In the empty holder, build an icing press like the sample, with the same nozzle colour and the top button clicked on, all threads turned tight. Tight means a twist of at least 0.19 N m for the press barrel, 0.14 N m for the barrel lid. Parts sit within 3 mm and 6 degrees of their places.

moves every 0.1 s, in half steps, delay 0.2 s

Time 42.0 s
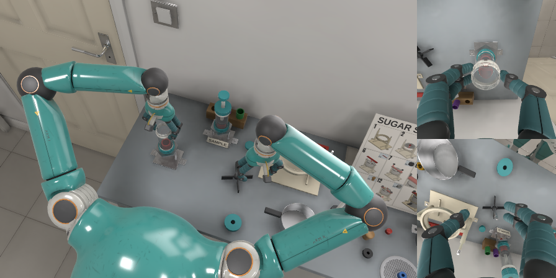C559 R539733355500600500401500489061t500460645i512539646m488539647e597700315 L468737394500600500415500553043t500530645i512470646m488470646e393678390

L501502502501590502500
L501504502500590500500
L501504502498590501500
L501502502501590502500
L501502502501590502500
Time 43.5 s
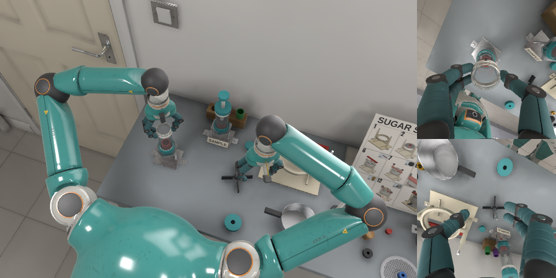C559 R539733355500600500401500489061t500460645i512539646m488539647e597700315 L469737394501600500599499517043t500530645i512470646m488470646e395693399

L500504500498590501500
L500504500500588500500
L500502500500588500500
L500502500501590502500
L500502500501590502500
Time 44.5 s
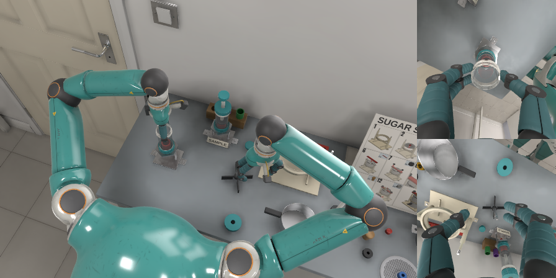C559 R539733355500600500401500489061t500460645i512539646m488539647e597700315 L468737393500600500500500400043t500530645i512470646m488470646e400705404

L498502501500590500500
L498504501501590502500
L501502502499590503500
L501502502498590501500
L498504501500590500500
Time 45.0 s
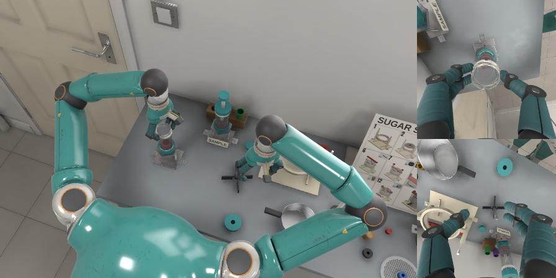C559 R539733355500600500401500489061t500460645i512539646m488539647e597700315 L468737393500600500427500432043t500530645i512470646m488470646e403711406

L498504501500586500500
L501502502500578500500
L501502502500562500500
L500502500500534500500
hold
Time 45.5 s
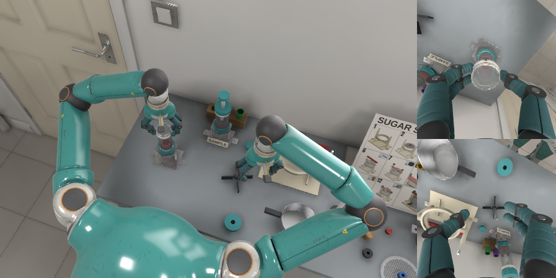C559 R539733355500600500401500489061t500460645i512539646m488539647e597700315 L468737394500600500400500496043t500530645i512470646m488470646e403713406

hold
Lt500481494i500516496m500516496
Lt500491498i500507499m500507499e497488497
Lt500501500i500499500m500499500
Lt500502500i500498500m500498500e492488497
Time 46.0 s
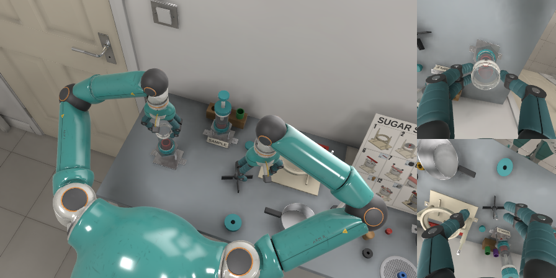C559 R539733355500600500401500489061t500460645i512539646m488539647e597700315 L468737394500600500401500512043t500530645i512470646m488470646e403712406

Lt500502500i500497500m500497500
Lt500503500i500497500m500496500
Lt500503500i500497500
Lt500503500m500498500
hold
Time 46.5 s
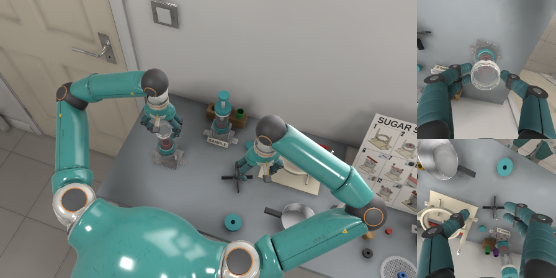C559 R539733355500600500401500489061t500460645i512539646m488539647e597700315 L468738394500600500401500511053t500535645i512466646m488465646e402711406

L500498500
Lt500501500e497490499
L500498500500466500500e480452485
L500500500500420500500e468432477
L499500498500392500500
L501500497500386500500m500499501e488470488
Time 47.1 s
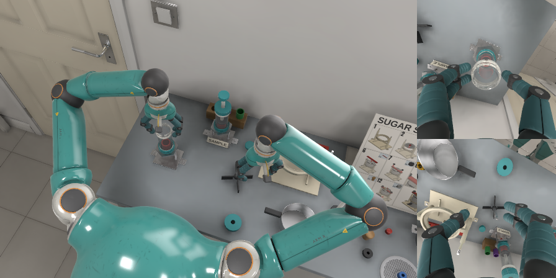C559 R539733355500600500401500489061t500460645i512539646m488539647e597700315 L468737394500600500400500494055t500536645i512465646m488465646e400706405

L500500500500386500500
L500500500501384497500
L502500499501384497500e492480491
L502500499500384500500
L503500501500384500500
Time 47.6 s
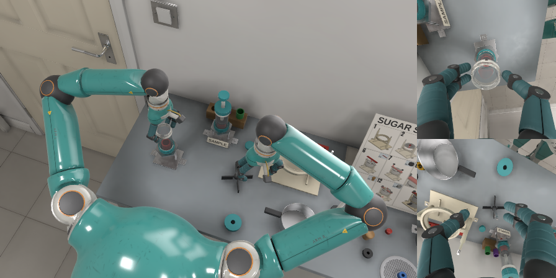C559 R539733355500600500401500489061t500460645i512539646m488539647e597701315 L468738393500600500457500410055t500537645i512465646m488464647e396697401

L501500502500386500500e496480491
L501500502500386500500
L500500500502384499500e494476487
L501502502502384499500
L501500502501384497500
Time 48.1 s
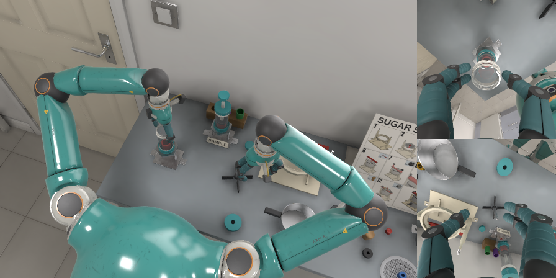C559 R539733355500600500401500489061t500460645i512539646m488539647e597700315 L468738393500600500566500425055t500537645i512465646m488464647e395691398

L501500502499384498500e494478487
L500500500500386500500
L500500500500384500500
L498500501500384500500
L499500503500384500500
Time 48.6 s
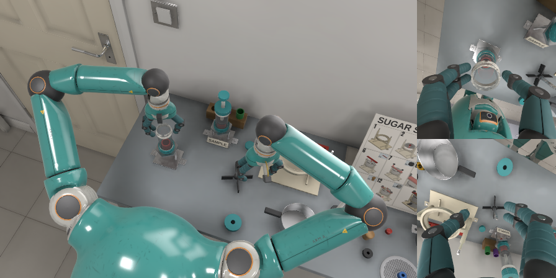C559 R539733355500600500401500489061t500460645i512539646m488539647e597700315 L469738394500600500599500511055t500537645i512465646m488464647e394686395

L501500502502386499500
L498500501502386499500
L498500501499384498500e496478486
L498500501499384498500
L497500499500386500500
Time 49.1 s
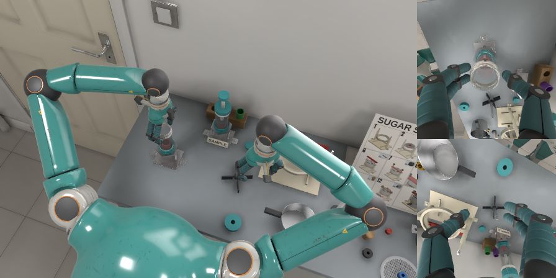C559 R539733355500600500401500489061t500460645i512539646m488539647e597700315 L468738394500600500528500596055t500537645i512465646m488464647e393681392

L499502498500384500500
L500500500500384500500e500496496
L499500498500386500500
L499500498500386500500
L499498498502400499500
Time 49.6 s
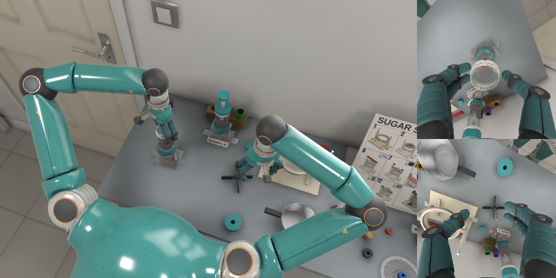C559 R539733355500600500401500489061t500460645i512539646m488539647e597701315 L468738394499600500430500571055t500537645i512465646m488464647e393678390

L500500500502422499500
L500500500499448498500
L500502500499472498500e499490494
L500500500500484500500e503480486
L499500498500488500500t500499501i500501501m500502500e506470478
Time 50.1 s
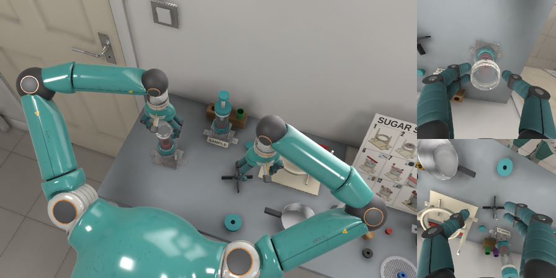C559 R539733355500600500401500489061t500460645i512539646m488539647e597701315 L468738394500600500401500517055t500537645i512465646m488464647e393676388

L500500500500490500500t500496501i500504501m500505500
Lt500495500i500505500e502488490
Lt500495500i500505500m500506500
Lt500495500i500501500m500506500
Lt500499500m500502500
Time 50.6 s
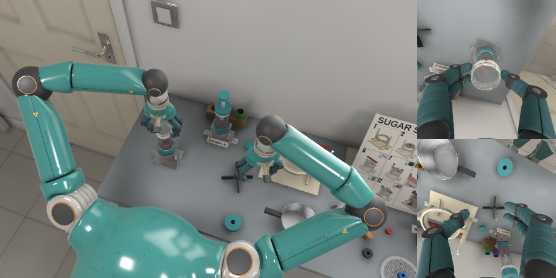C559 R539733355500600500401500489061t500460645i512539646m488539647e597700315 L468738394500600500400500509047t500533646i512468647m488468647e394671384

Lt500493499i500506499m500505499
Lt500485496i500513497m500511497
Lt500477492i500518495m500518495
hold
Lt500478493i500518496m500518495
hold
Li500519495
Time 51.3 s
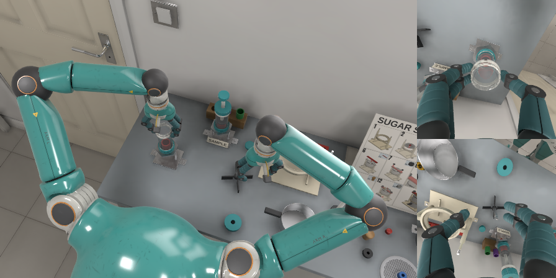C559 R539733355500600500401500489061t500460645i512539646m488539647e597700315 L468738394500600500400500509043t500530645i512469646m488470647e394671384

L500500500500502500500
L500500500500528500500
L500502500500562500500
L500504500501584502500
L501504502501590502500
L501506502499590503500
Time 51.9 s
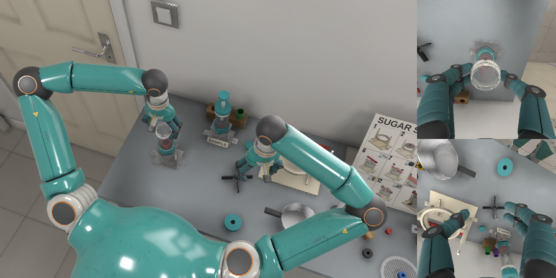C559 R539733355500600500401500489061t500460645i512539646m488539647e597700315 L468738394500600500407500538043t500530645i512469646m488470647e394672386

L501504502498590501500
L500504500500592500500
L500504500501592502500
L500504500501590502500
L501506502501592502500
